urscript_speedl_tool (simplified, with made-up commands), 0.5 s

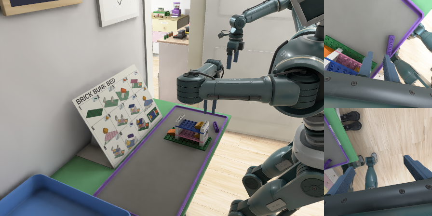R 363 445 1265, 0 100 0, 50 0 86, 110. L 207 570 984, 1 100 0, 99 -1 -11, 24. Base. Camera 675, 0 49 87, 100 1 0

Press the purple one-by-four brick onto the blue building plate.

right: speedl(in_tool([0.000, 0.000, 0.000, 0.00, 0.00, 0.00]), a=5)
right: rq_move(0)
left: speedl(in_tool([0.028, 0.062, 0.094, 0.00, 0.00, -0.21]), a=5)
left: rq_move(199)
set_base([0.000, 0.000, 0.000])
